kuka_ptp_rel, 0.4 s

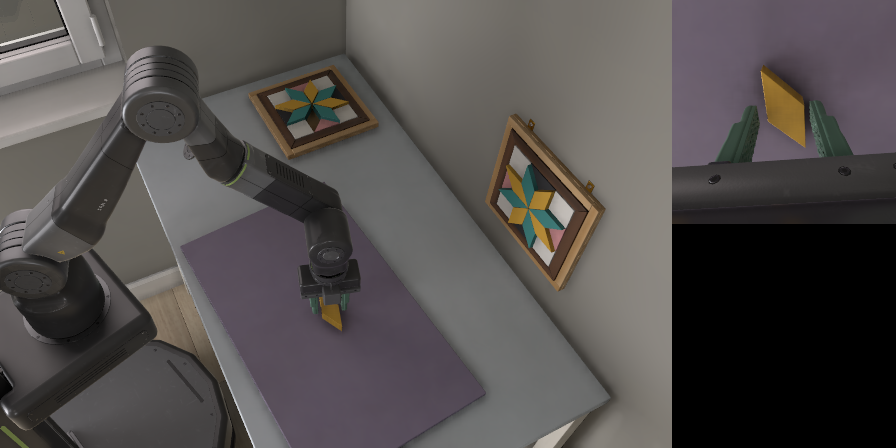R joints 35 48 87 0 45 -91, 436 -345 43, 0 0 -100, 82 -57 0, 46. Torso joints 433. Base. Camera 1 -828 1169, 41 44 -80, 73 -69 0

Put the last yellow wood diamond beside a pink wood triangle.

PTP_REL {A1 0.00, A2 0.27, A3 0.20, A4 -0.05, A5 -0.70, A6 0.02}
GRIP(9.6)
